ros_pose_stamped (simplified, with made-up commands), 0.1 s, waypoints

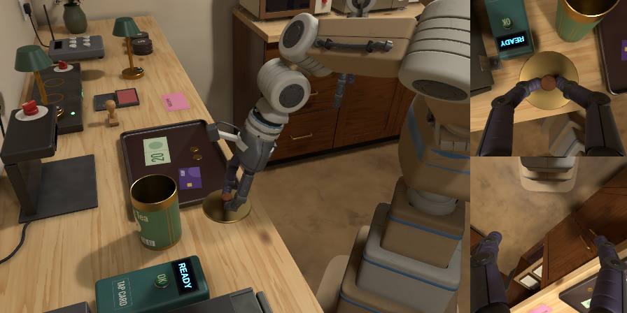R 283 14 172, 0 0 -100, 0 100 0, 126, tips 0 -74 146, 0 74 147. L 378 491 146, 30 21 -93, 57 -82 0, 15, tips 0 16 146, 0 -16 146. Camera 131 963 622, 36 -73 -58, -90 -44 0
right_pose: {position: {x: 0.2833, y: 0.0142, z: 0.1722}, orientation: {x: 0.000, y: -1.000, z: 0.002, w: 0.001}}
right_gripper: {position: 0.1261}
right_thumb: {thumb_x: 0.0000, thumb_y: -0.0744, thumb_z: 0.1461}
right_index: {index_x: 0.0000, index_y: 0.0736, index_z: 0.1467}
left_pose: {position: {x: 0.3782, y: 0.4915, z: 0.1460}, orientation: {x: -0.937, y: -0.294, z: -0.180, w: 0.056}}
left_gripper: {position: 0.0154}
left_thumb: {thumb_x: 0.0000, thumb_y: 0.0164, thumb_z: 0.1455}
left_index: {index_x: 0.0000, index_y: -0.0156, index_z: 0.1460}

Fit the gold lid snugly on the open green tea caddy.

right_pose: {position: {x: 0.2834, y: 0.0151, z: 0.1722}, orientation: {x: 0.000, y: -1.000, z: 0.001, w: 0.000}}
left_pose: {position: {x: 0.4261, y: 0.4996, z: 0.1696}, orientation: {x: -0.935, y: -0.301, z: -0.179, w: 0.056}}
left_gripper: {position: 0.0006}
left_thumb: {thumb_x: 0.0000, thumb_y: -0.0106, thumb_z: 0.1310}
left_index: {index_x: 0.0000, index_y: 0.0219, index_z: 0.1230}
